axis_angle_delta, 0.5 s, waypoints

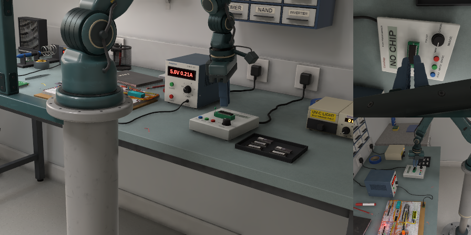R 419 -93 85, 16 -4 -99, -96 -24 -15, 8. Camera -664 -669 426, 79 53 -31, 57 -82 4

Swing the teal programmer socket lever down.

position: -1.4 0.1 0.6; rotation: -0.33 -0.39 0.86 21.4; gripper: 0.0
